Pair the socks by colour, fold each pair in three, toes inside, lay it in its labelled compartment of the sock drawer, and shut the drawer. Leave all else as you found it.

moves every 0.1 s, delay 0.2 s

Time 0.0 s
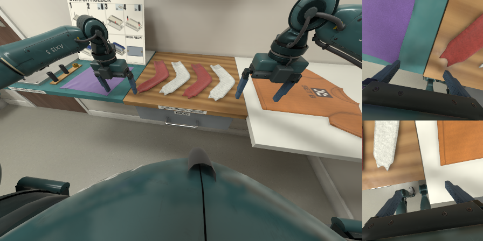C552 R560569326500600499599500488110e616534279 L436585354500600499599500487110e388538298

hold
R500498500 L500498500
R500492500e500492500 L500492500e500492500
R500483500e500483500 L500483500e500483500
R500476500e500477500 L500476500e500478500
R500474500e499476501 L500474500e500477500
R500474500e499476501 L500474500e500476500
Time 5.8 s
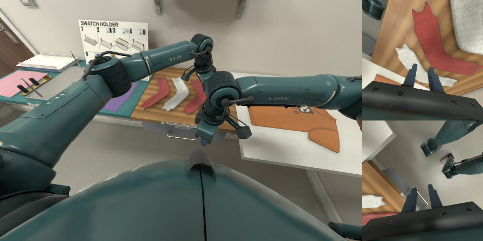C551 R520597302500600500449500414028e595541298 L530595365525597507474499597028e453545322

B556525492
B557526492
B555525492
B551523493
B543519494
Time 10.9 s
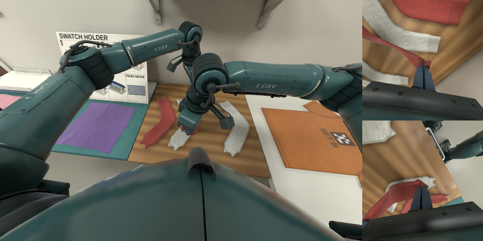C552 R499588307482598506450496413002e582540302 L508588366510599507474496596002e438539321

R464518506503499508500 L464518506500500507500
R479522504502499505500 L478522503499500504500
R492515502 L491515501
L498506501
hold
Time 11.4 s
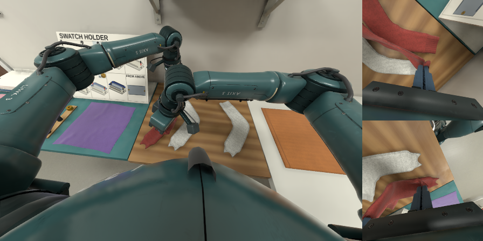C552 R480594310469594510452494413002e572546304 L489596369498600506474493596002e430541320

hold
hold
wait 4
R494509500497499501500 L495508500503500501500
R487517499495498503500 L489516500506500502500
R483521499494498503500 L484521501507500502500
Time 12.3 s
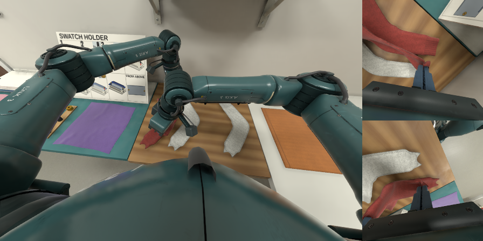C552 R480595310468594510452493412002e572548304 L489596369498600507474493596002e429541320

R483519499495498503500 L484520501506500502500
R484516499497499502500 L485516501504500501500
R486513499 L486513501
R486511499 L487511501
R487510498 L488510501
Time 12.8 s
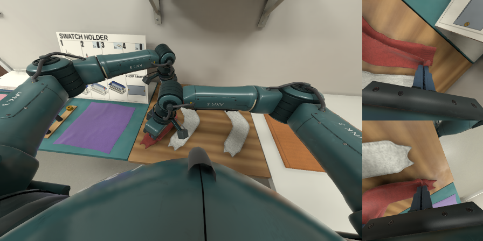C552 R471605310464593501455484412002e565555304 L481606369495598517474483595002e421545318

R493506499 L493505501
R498501500500500501526 L497502500500500500526
hold
R500500500 L500500500
hold
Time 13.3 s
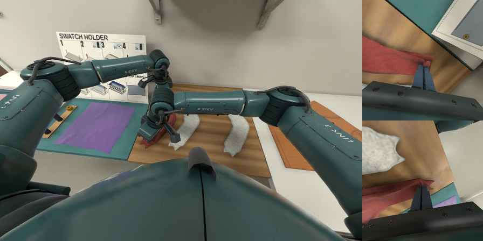C552 R467608309464593502455484412011e562556304 L477609370496598517474483595008e419546317

hold
hold
hold
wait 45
R507486499500498499500 L499490497500501500500
R516473499500496499500 L499480493500503500500
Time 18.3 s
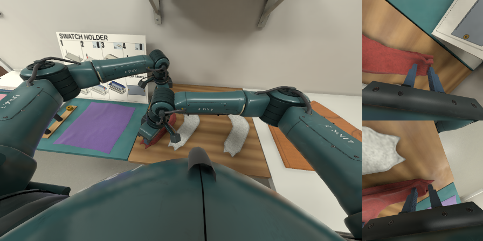C552 R467608309463593502455484412028e562556304 L477609370496598517474483595028e419546317

R531471500501493499500 L497474486499506500500
R545478501502490499500 L495475478498509501500
R552486501502489499500 L492481471497511501500
R556492502502489498500 L491488467496513501500
R555495507502488498500 L491493465496514500500
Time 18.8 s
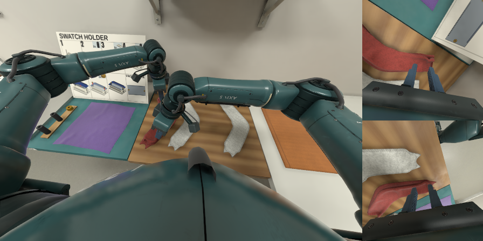C552 R482597309465594500465487407028e574550303 L475599362497599516484484597028e414542315

R555496514502487498500 L493495463496515500500
R550497524502486498500 L495496460497514501500
R542497534503486498500 L498498457497513501500
R533499544503486497500 L501500456496513501500
R524500549502486497500 L504501457496512501500
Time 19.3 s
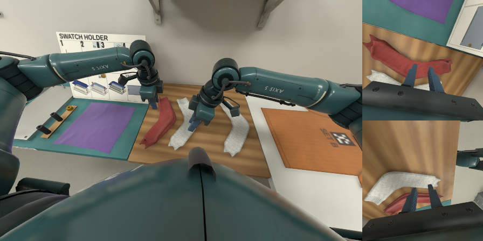C552 R512594320468595496490493401028e599547293 L471595340499599510512490599028e401540309

R513501553503486498500 L510502457496513500500
R502501554503487498500 L516503459497513500500
R488502552503489498500 L523503464497512500500
R477503550503490498500 L528504468497510501500e525500515
R472504545502491499500 L530504473497509501500e528501516
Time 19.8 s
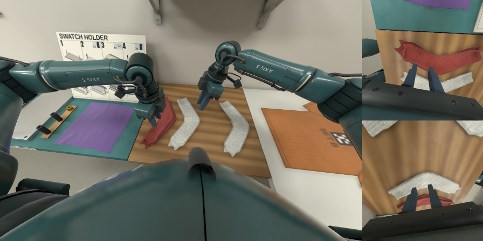C552 R517594347473596493514497401028e587546300 L478595318500600505535496594028e403541310

R470504541502492499500 L530504477497508500500e529503514
R472504535503493499500 L526503482498507500500e527502512
R476503527503495499500 L521503487499506500500
R485502517502497499500 L513501492
R493499507
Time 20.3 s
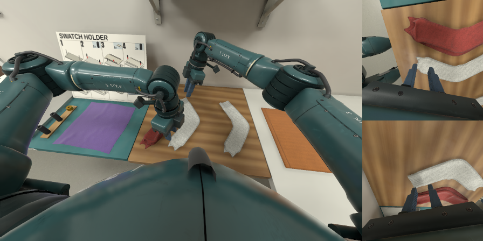C552 R503595367475597492527499404028e555542306 L492596306499600501548500588028e418540317

hold
hold
hold
hold
R499511501 L500512500
R499522502 L500523500
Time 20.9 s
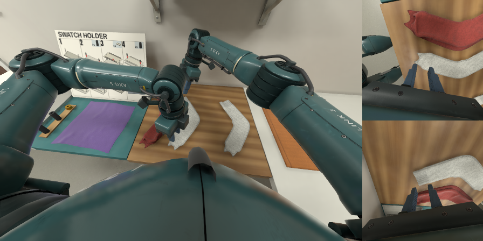C552 R502595369476597493528500404028e550542306 L493596306500600501549500587028e419540317

R499526501 L499525501
R499522501 L499521501
R499517500e491505499 L500518500
R500514500 L500514500
R500513500 L500513500
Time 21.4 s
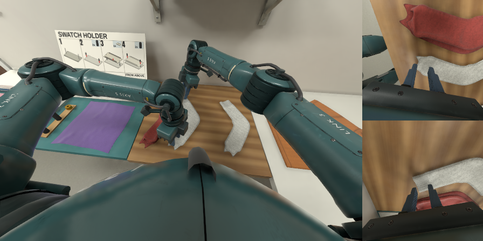C552 R501605370476597493528500404028e546546305 L493606306500600500549500587028e419546317

R500513500 L500512500
R500507500 L500507500
R500502500500500500490 L500504500500500500490
R501502498500500500490 L501504502499500500490
R502502495499500500490 L503504505499500500490
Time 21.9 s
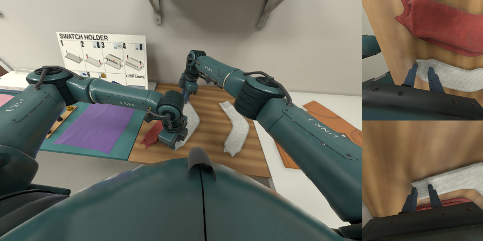C551 R501612370476597493528501404028e544550305 L493612306500600501549499587028e419550317

R503502495499500500491 L503504505499500500491
R503502495500500500492 L503504505500500500492
L501504503500500500495
R501502499499500500495
R500502500499500500500 L500504500
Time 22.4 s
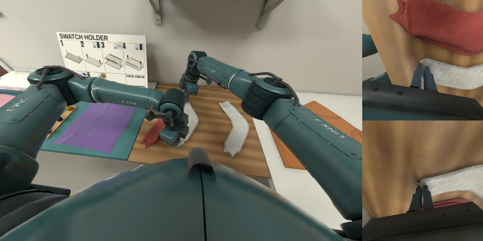C552 R502612367476597494529501404005e552551306 L494612308501600501549499587004e420549317

L500504500499500501500
hold
hold
R504488499500500499500 L504490499499500499500
R509473499501500498500 L509475499498500498500
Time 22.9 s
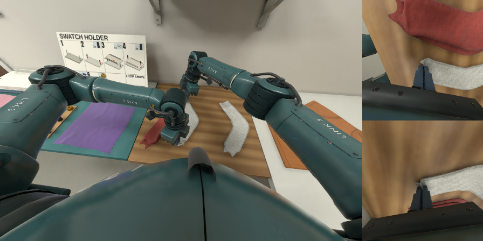C551 R502612367476597493529500404003e551551306 L494612309500600500549500587002e420549317

R517459499502501498500 L515461498498501497500
R523455497502501497500 L521456497497501497500
R533460497502500496500 L532460497496501497500
R542471496502500496500 L541470496496500496500
R550484495502501496500 L548481495495500495500
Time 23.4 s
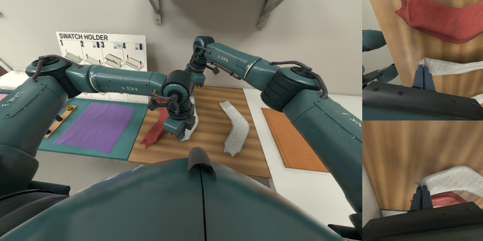C552 R510595366480598496528502404003e566541306 L502596308504600496549501587002e427542319

R553492495502501495500 L552490495495501495500
R555497495502501495500 L554495495496501495500
R555498495503500495500 L554497495496501494500
R555498494503500495500 L554497494496501494500
R553499494502501495500 L553499495496500495500
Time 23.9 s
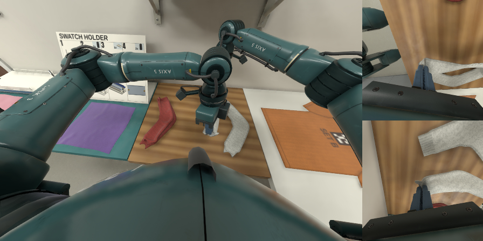C552 R538588364488599501527504404003e588538300 L529588305512599488551504586002e450542320

R552506495502501495500 L552506495496500495500
R548514496502501496500 L548514496496501495500
R537520497502500497500 L536519497497501496500
R523520498501500497500 L522520499499500497500
R511513499501500498500 L510513500
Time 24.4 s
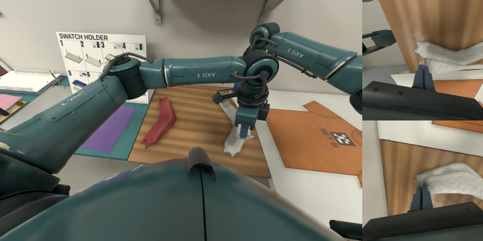C552 R565591361496600506526507404003e603540291 L555591302520596480552507585002e471546315

hold
R500500500 L500501500
hold
hold
hold
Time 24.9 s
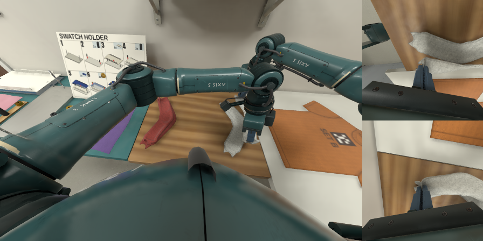C552 R569596360498600507527507404003e604541290 L559595302522595480552506585002e472547314

hold
L499500501
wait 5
R493508500503500501500 L494509500497501501500
R486516500505500502500 L488517499494502503500
R483521501506500502500 L485521499494502504500
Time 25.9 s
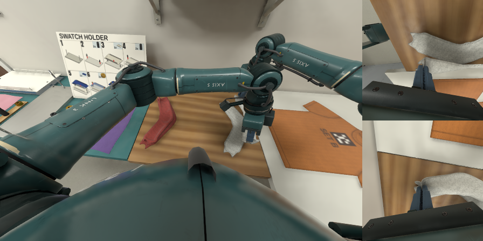C552 R568597361497600509527509404003e605541290 L558597302521595478553508585002e472548315

R482519502507500502500 L485519499495502503500
R484516501 L485516499
R485513501 L485513499
R485512501 L486511498499500500500
R487510501 L488509499
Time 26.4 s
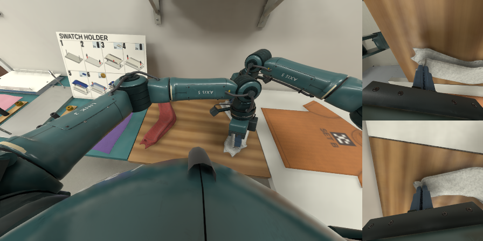C552 R559606361495599516526517405003e604546290 L550606301517594471554516582002e466554315

R493505501 L493505500
R498502500500500500525 L497502499500500501526
R500500500
L500500500500500500500
hold
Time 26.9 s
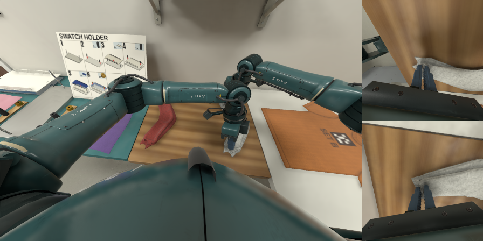C552 R556609361495599516526517405018e602548291 L547609301516594470554517582015e463556316

hold
hold
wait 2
R500490498500501500500 L496487500501500500500
R500479494500503500500 L490474501502500501500
R500472486500506500500 L477470502503500502500
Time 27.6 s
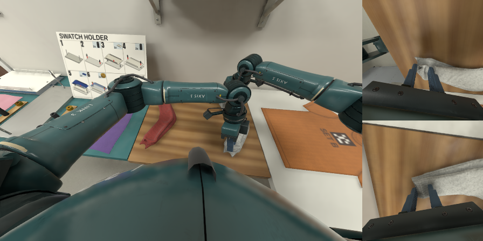C552 R555607361495599516526517405028e602547291 L546607301517594470554516583028e462555316

R501473478499508500510 L465474502504500502510
R502480469498511500500 L455483503505499502500
R503488461497514500500e519490484 L450491503505499503500
R503493458496515501500 L448496503505500504500
R502496457496515501500 L448497503505500503500
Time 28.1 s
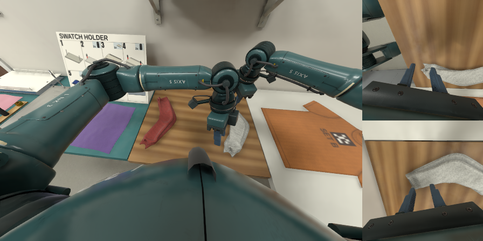C552 R556595347498599515509515402038e610541285 L527595302513597478553511584038e445547320

R499497457497515501500 L447498504505500503500
R496499458497515500500 L447499504505499504500
R494501458496515500500 L447501503506499504500e453491489
R491503459496515501500 L447503503506500504500
R488504460497515501500 L447505504506500504500
